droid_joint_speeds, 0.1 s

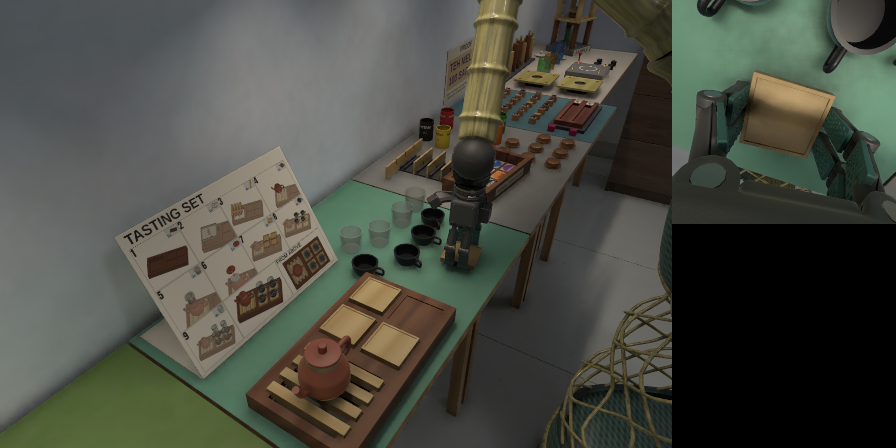R joints 133 17 25 128 -74 -31 98, 553 -115 776, 0 0 -100, -34 -94 0, 75. Torso joints 550. Camera 679 811 1460, 14 -82 -56, -99 -14 -4

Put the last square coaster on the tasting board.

[0.05, -0.15, 0.30, -0.06, 0.28, -0.17, 0.08, 0.38, 0.000]
